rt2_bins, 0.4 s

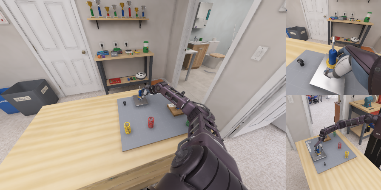R 547 -427 67, 31 52 -80, 86 -51 1, 29, tips 17 13 105, 13 73 105, 5 37 62, -8 33 56, -18 33 50. Base. Head -42 38. Camera 115 -61 527, 58 -52 -62, -67 -74 0

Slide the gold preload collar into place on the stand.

0 110 124 128 128 128 128 174 126 127 128 129 125 128 128 128 128 128 128 128 128 128 128 128 128 128 128 128
